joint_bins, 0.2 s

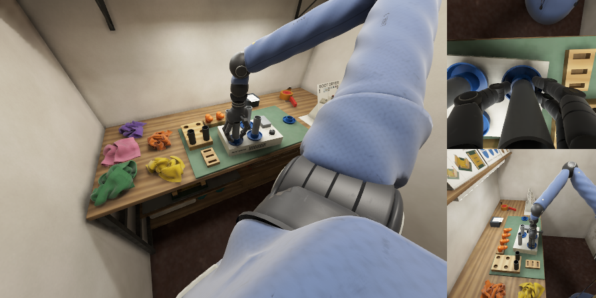R joints -12 119 -5 126 -59 14 69, 504 -572 106, -1 1 -100, 47 89 0, 38, tips 0 -31 176, 15 29 178, -15 30 178. Torso joints 609. Base. Head -46 44. Camera 110 -67 628, 50 -51 -70, -72 -70 0

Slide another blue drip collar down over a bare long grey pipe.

129 128 128 128 128 129 128 61 128 118 131 128 136 130 128 135 130 128 128 128 128 128 128
